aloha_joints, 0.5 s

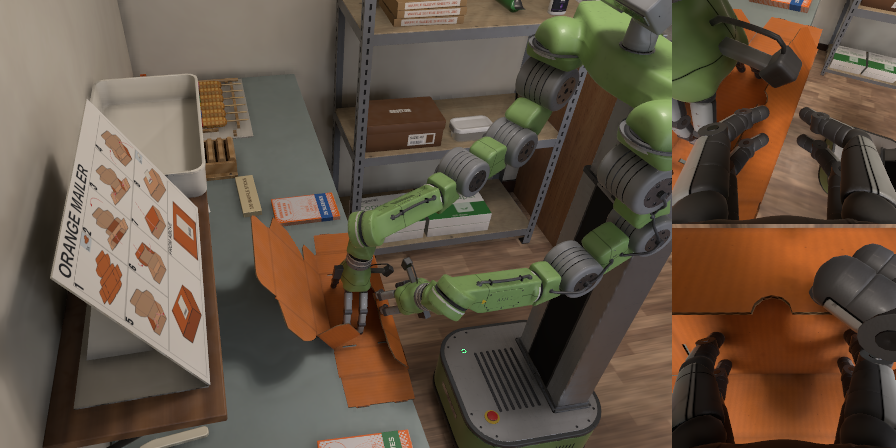R joints -28 33 38 21 29 -103 -30, 620 67 797, 14 0 -99, 0 100 0, 126, tips 19 -75 146, 18 75 146, -18 74 147, -18 -74 147. L joints 10 -27 76 51 82 -112 50, 513 95 844, 23 -68 -69, -95 -31 0, 33, tips 18 24 146, 18 -24 147, -18 -26 147, -18 24 147. Torso joints 643. Base. Camera 855 990 1889, -16 -74 -66, -98 19 3
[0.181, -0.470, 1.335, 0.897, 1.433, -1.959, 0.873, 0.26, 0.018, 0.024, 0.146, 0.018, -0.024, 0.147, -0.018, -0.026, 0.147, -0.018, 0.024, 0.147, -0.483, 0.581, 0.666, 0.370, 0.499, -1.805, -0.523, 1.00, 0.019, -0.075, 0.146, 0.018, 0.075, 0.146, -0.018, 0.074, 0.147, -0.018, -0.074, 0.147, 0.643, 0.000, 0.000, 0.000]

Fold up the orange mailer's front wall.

[0.412, -0.680, 1.351, 0.949, 1.733, -2.130, 0.696, 0.26, 0.018, 0.024, 0.146, 0.018, -0.025, 0.147, -0.018, -0.027, 0.147, -0.018, 0.024, 0.147, -0.483, 0.578, 0.652, 0.371, 0.492, -1.787, -0.532, 0.94, 0.019, -0.069, 0.148, 0.018, 0.068, 0.149, -0.018, 0.073, 0.147, -0.018, -0.074, 0.147, 0.642, 0.000, 0.000, 0.000]
